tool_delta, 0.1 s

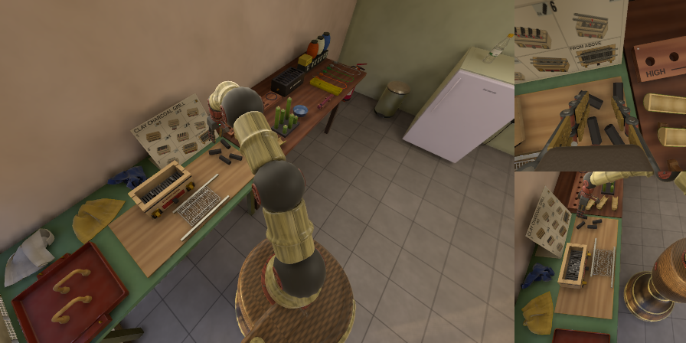R -226 821 821, -19 96 20, 75 1 66, 44. Base. Camera 953, 0 82 58, 100 0 0

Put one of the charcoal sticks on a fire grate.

R502539525499500502500 B500500500
